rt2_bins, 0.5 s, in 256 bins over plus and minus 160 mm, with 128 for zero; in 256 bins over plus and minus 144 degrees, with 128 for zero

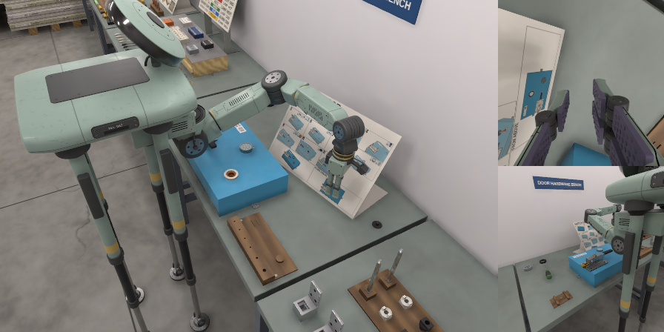R 587 -391 138, -1 1 -100, -89 -46 0, 26. Base. Camera -72 -1060 1042, 34 66 -67, 89 -45 0

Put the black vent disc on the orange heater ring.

0 201 62 110 128 128 151 199 128 128 128
